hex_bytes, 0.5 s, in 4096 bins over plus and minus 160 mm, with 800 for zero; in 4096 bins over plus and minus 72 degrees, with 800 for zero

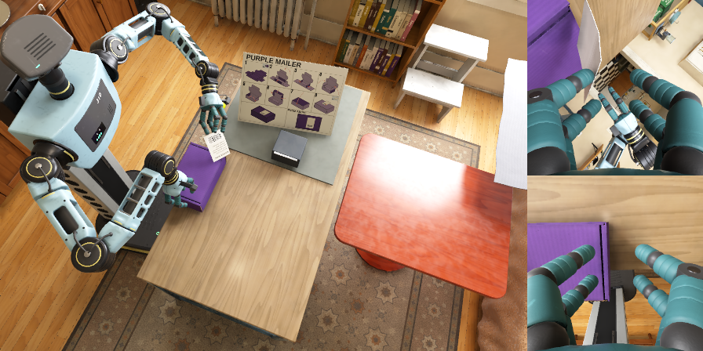R -224 1140 451, 17 98 -7, -36 0 -93, 39, tips 18 -27 131, 19 28 131, -19 28 131, -19 -27 132. L -128 1103 702, 14 45 -88, 66 -71 -26, 34, tips 19 22 131, 19 -29 131, -19 -23 131, -19 24 131. Base. Camera 2094, 4 90 43, 100 -5 0

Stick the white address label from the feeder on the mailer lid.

86B477A097F3836804B738008097FE8007F57FF8007E98008008037FF8228DD71F800800800C528007A68008008008008008427FF8007BC7FF800800800
